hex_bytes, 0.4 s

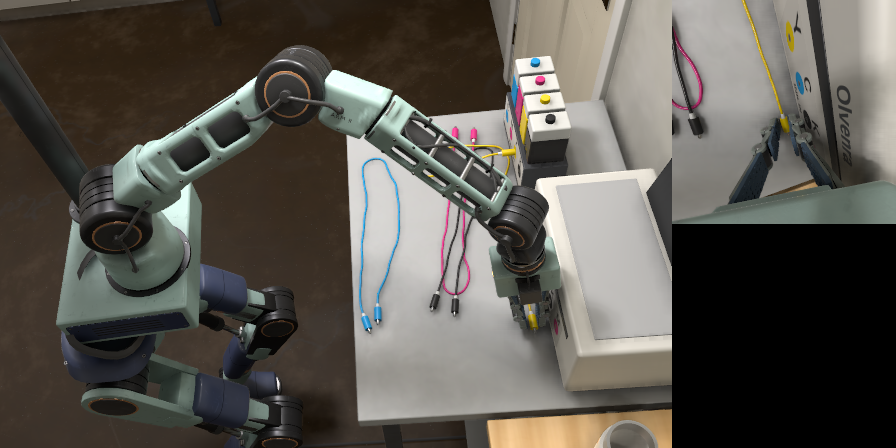R 199 1078 538, 16 99 -4, 99 -16 3, 17. Camera 1902, -10 82 57, 99 12 0

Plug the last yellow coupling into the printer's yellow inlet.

8027A67F18C07B9806E11
